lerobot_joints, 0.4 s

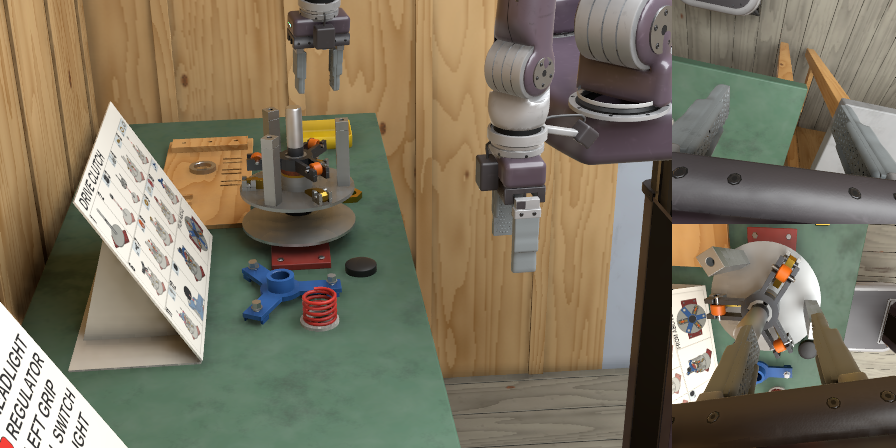R joints 9 15 34 98 -13 29 -99, 426 -269 279, 5 -12 -99, -98 -19 -3, 49. L joints 40 10 29 135 -1 7 -38, 230 330 250, 0 0 -100, 0 100 0, 94. Torso joints 837. Base. Camera 537 1544 856, -7 -90 -42, -100 9 -3
{"right_j1.pos": 8.8, "right_j2.pos": 14.9, "right_j3.pos": 34.4, "right_j4.pos": 98.5, "right_j5.pos": -12.7, "right_j6.pos": 28.8, "right_j7.pos": -98.6, "right_grip.pos": 53, "left_j1.pos": 39.6, "left_j2.pos": 10.1, "left_j3.pos": 28.6, "left_j4.pos": 134.7, "left_j5.pos": -1.2, "left_j6.pos": 6.6, "left_j7.pos": -38.4, "left_grip.pos": 100, "t1.pos": 836.9, "forward.pos": 0.0, "left.pos": 0.0, "turn_left.pos": 0.0}

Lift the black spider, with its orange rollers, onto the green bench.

{"right_j1.pos": -1.0, "right_j2.pos": 20.4, "right_j3.pos": 35.5, "right_j4.pos": 94.2, "right_j5.pos": -20.0, "right_j6.pos": 27.0, "right_j7.pos": -98.7, "right_grip.pos": 53, "left_j1.pos": 39.6, "left_j2.pos": 10.1, "left_j3.pos": 28.6, "left_j4.pos": 134.7, "left_j5.pos": -0.8, "left_j6.pos": 6.6, "left_j7.pos": -38.9, "left_grip.pos": 100, "t1.pos": 836.9, "forward.pos": 0.0, "left.pos": 0.0, "turn_left.pos": 0.0}
